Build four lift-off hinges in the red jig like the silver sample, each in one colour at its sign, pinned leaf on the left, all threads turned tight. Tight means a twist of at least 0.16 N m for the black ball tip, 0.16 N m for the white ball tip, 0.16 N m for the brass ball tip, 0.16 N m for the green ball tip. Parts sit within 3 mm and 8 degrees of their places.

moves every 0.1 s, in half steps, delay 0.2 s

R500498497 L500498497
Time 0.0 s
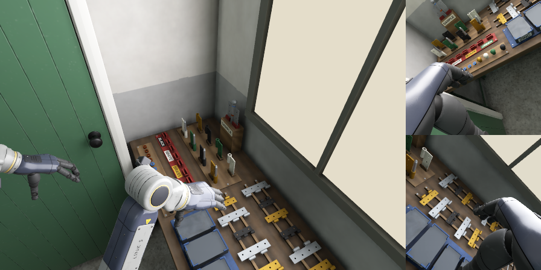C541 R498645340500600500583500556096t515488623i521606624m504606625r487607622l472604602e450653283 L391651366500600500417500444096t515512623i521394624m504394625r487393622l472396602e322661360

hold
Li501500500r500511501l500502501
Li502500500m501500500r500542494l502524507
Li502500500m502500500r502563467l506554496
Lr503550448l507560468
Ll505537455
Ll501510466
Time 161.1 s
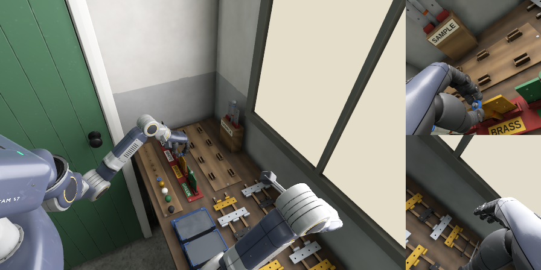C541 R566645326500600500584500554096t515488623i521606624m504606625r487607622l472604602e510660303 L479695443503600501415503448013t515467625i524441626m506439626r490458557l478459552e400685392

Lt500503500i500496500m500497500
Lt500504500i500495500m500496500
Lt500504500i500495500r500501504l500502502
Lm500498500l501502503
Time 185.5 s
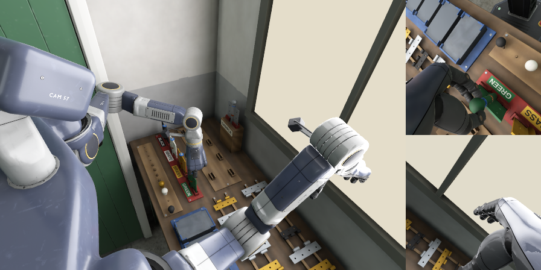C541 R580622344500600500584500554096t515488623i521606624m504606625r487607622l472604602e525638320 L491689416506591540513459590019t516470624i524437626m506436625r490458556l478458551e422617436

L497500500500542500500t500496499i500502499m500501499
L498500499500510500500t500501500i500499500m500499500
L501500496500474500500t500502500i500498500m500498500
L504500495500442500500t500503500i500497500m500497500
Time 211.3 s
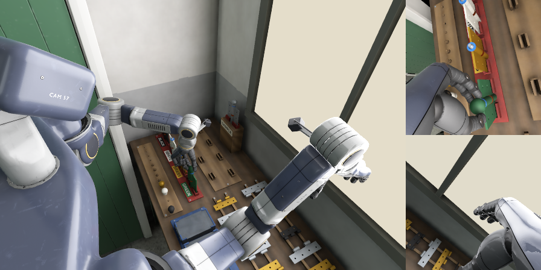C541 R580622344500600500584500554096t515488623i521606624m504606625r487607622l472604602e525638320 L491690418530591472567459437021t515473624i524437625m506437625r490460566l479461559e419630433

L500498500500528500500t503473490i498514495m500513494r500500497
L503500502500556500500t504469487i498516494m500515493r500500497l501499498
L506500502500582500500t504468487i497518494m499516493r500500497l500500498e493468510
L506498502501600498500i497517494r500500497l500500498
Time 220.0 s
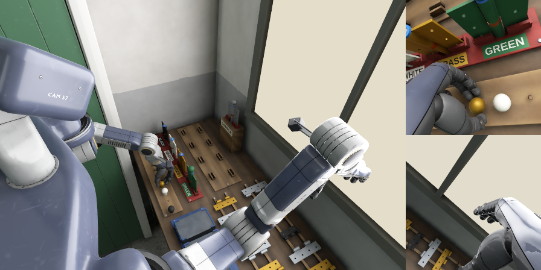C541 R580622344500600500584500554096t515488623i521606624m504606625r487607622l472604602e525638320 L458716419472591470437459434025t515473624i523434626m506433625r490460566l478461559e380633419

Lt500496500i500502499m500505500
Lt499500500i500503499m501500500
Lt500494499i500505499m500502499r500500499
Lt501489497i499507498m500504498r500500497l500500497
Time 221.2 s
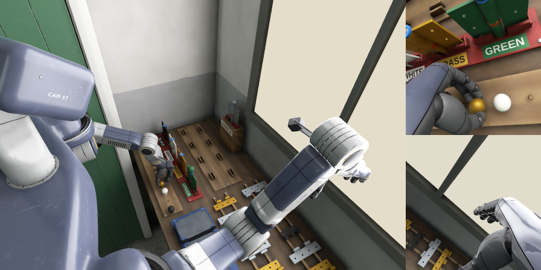C541 R580622344500600500584500554096t515488623i521606624m504606625r487607622l472604602e525638320 L458716419472591470437459434019t515472624i524439626m507437625r490460559l479460554e380633419

L500492497
L498482496
L500466497i498508497r499499499l500499499
L500450497
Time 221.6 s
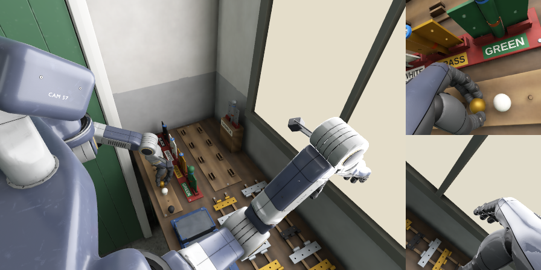C541 R580622344500600500584500554096t515488623i521606624m504606625r487607622l472604602e525638320 L458715419472591470437459434019t515472624i525439626m507437625r491459558l479459552e380633419

L505438504500482500500e502476511
L516428515500450500500i498509497r500499499
L526426522500426500500
L529430525500414500500
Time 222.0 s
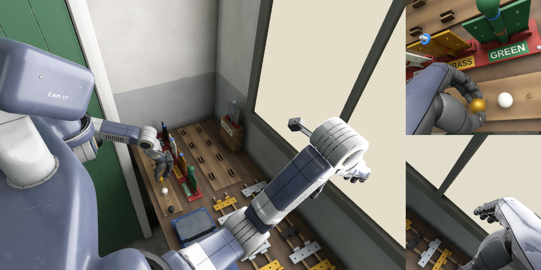C541 R580622344500600500584500554096t515488623i521606624m504606625r487607622l472604602e525638320 L459704420476591468444460427019t515472624i524439626m507437625r490458557l478458551e380629421

L531436526500410500500e549512522
L529440527500406500500e559508525
L530448533500406500500e560510523
L534466541500410500500e564512521
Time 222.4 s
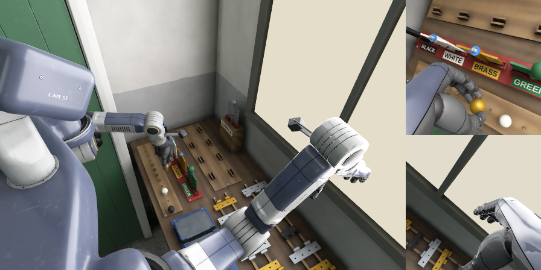C541 R580622344500600500584500554096t515488623i521606624m504606625r487607622l472604602e525638320 L466690426500591460499460409019t515472624i524439626m507438625r490458556l478458551e388632425

L535482549499414502500e564504521
L533494553500416500500e560486523
L528500546502430501500e548484519
L519500532500452500500
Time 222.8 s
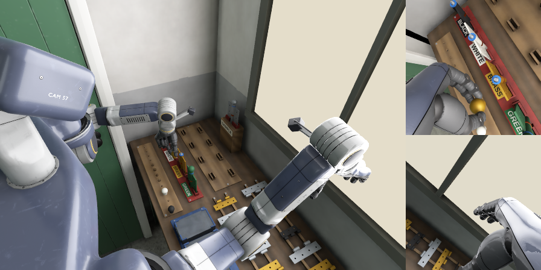C541 R580622344500600500584500554096t515488623i521606624m504606625r487607622l472604602e525638320 L476683438527591470562459433019t515472624i524439626m507438625r490458556l478458551e401632430

L511498516501472498500
L502498504
hold
hold
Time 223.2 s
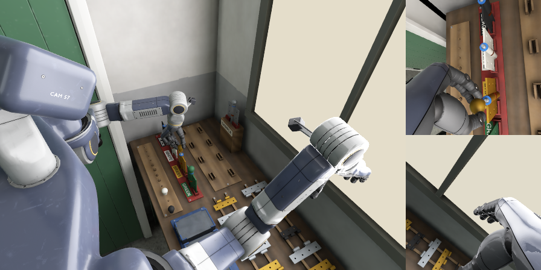C541 R580622344500600500584500554096t515488623i521606624m504606625r487607622l472604602e525638320 L479684443534591478577459450019t515472624i524439626m507438625r490458556l478458551e406632431

hold
L500504497
L500512497
L498518499
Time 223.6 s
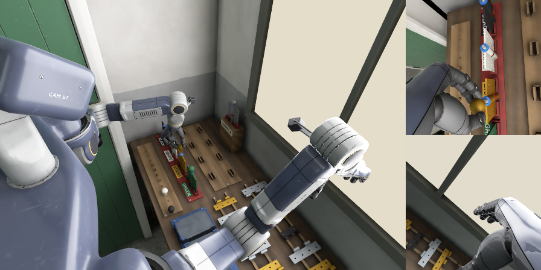C541 R580622344500600500584500554096t515488623i521606624m504606625r487607622l472604602e525638320 L479684443534591478576459450019t516472624i524439626m507438625r490458556l478458551e406632431

L498522499
L498518499
L500512497
L500506497t503485496i499508498m499507497r500499499
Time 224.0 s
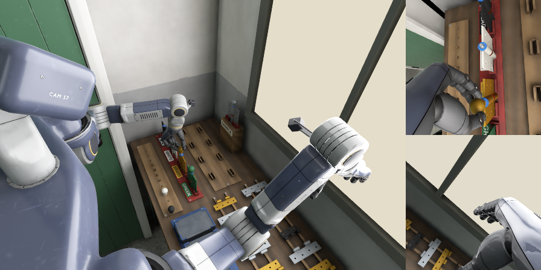C541 R580622344500600500584500554096t515488623i521606624m504606625r487607622l472604602e525638320 L479689443534591478576459450019t515472624i524439626m507438625r490458556l478458551e406634430

hold
hold
L501500498500528500500
L504498501500560500500e491476508
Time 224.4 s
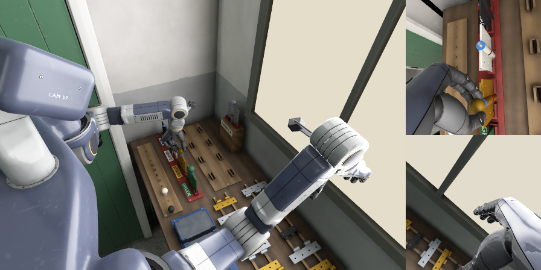C541 R580622344500600500584500554096t515488623i521606624m504606625r487607622l472604602e525638320 L479689444534591478576459450019t516472624i524439626m506438625r490457556l478458551e405635430

L506498502500586500500
L507498500500604500500e486468509
L508500499500612500500t500485496
L507500498502614501500e488472506
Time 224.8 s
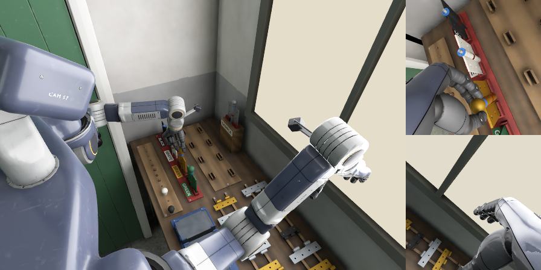C541 R580622344500600500584500554096t515488623i521606624m504606625r487607622l472604602e525638320 L479689444516591462535459416019t517472624i524439626m506438625r490457556l478458551e402629431

L508500496502614501500
L508500493500614500500e492478504
L507500490500614500500e498486503
L504498491501614498500e500490503
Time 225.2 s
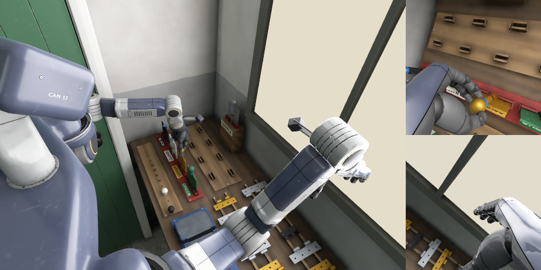C541 R580622344500600500584500554096t515488623i521606624m504606625r487607622l472604602e525638320 L480689444481591463460459418019t517472624i524439626m506438625r490457556l478458551e400624432

L504498488501616498500e503494502
L501500488500616500500t499485496e512496504
L500500487500614500500e516498505
L498498489500614500500e519500504
